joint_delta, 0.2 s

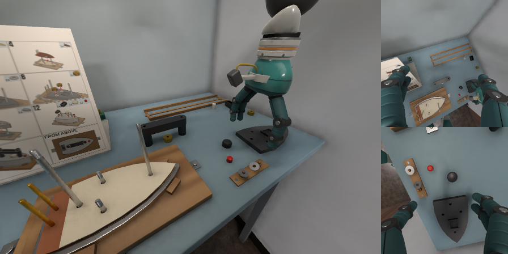R joints 119 58 -126 110 -76 48 -126, 433 -195 65, 1 0 -100, 99 15 1, 106, tips 0 -62 146, 12 61 147, -12 60 147. L joints 119 54 -69 93 -87 85 -22, 536 63 402, 48 -16 -86, -4 -99 16, 126, tips 0 75 145, 12 -74 147, -12 -74 147. Torso joints 473. Base. Head -8 32. Camera 196 -13 227, 84 -12 -53, -14 -99 0

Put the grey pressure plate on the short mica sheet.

R462554524457505532362501t500500500i500500500m500500500 L503501501501500502501500 T499 B500500500 E500500
